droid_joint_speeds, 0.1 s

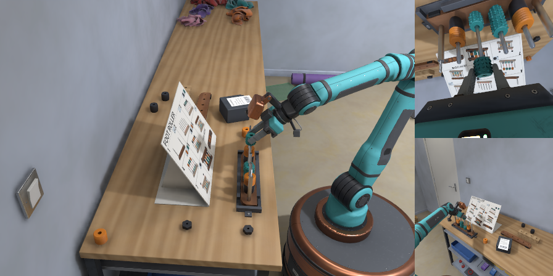R joints -48 -23 119 -29 47 42, 453 313 1034, 67 22 -71, -31 95 -1, 38. Base. Camera 178 1403 1824, 31 -75 -58, -93 -38 0

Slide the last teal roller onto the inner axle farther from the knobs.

[0.01, 0.01, 0.22, -0.11, -0.20, 0.15, 0.75, 0.000, 0.000, 0.00]
